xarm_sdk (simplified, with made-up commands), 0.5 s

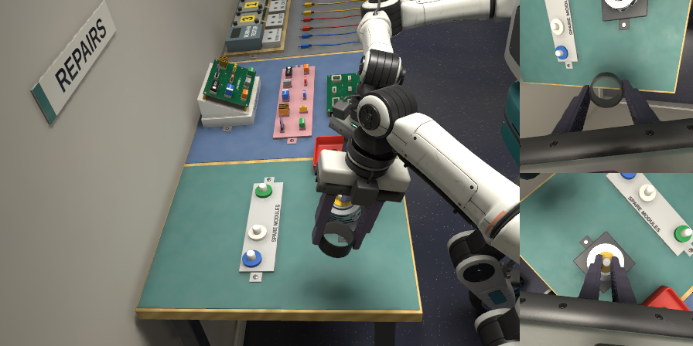R 492 58 68, 32 20 -93, 56 -83 1, 16. L 520 230 134, 31 0 -95, -95 2 -31, 57. Camera 543 769 773, 11 -74 -66, -99 -1 -16
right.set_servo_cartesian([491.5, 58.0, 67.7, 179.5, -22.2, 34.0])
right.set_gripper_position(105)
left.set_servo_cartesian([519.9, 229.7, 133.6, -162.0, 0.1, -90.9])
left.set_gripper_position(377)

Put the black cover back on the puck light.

right.set_servo_cartesian([491.6, 58.0, 66.7, 179.6, -22.1, 34.0])
right.set_gripper_position(251)
left.set_servo_cartesian([519.7, 229.8, 133.6, -162.1, 0.1, -90.9])
left.set_gripper_position(313)
